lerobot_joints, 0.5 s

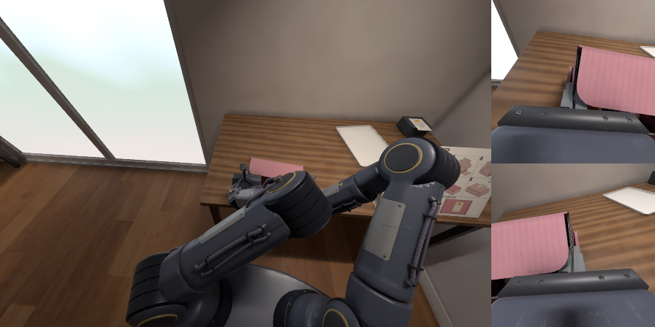R joints -2 52 10 125 -158 69 152, 543 -125 113, 91 -4 -40, -6 -100 -5, 2. L joints -62 76 -53 123 14 -45 39, 545 92 111, 91 1 -41, 4 -100 5, 2. Torso joints 510. Base. Head 11 49. Camera 49 14 741, 64 13 -76, 20 -98 0
{"right_j1.pos": -2.1, "right_j2.pos": 52.5, "right_j3.pos": 10.0, "right_j4.pos": 125.2, "right_j5.pos": -158.0, "right_j6.pos": 69.0, "right_j7.pos": 152.3, "right_grip.pos": 2, "left_j1.pos": -61.9, "left_j2.pos": 75.9, "left_j3.pos": -53.2, "left_j4.pos": 122.9, "left_j5.pos": 14.1, "left_j6.pos": -45.0, "left_j7.pos": 38.7, "left_grip.pos": 2, "t1.pos": 510.1, "forward.pos": 0.0, "left.pos": 0.0, "turn_left.pos": 0.0, "pan.pos": 11.3, "tilt.pos": 49.1}

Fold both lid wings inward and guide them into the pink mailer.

{"right_j1.pos": -1.9, "right_j2.pos": 52.3, "right_j3.pos": 10.0, "right_j4.pos": 125.0, "right_j5.pos": -157.7, "right_j6.pos": 68.1, "right_j7.pos": 152.2, "right_grip.pos": 0, "left_j1.pos": -62.0, "left_j2.pos": 76.3, "left_j3.pos": -53.1, "left_j4.pos": 122.8, "left_j5.pos": 14.7, "left_j6.pos": -45.3, "left_j7.pos": 38.6, "left_grip.pos": 12, "t1.pos": 509.9, "forward.pos": 0.0, "left.pos": 0.0, "turn_left.pos": 0.0, "pan.pos": 11.1, "tilt.pos": 49.1}
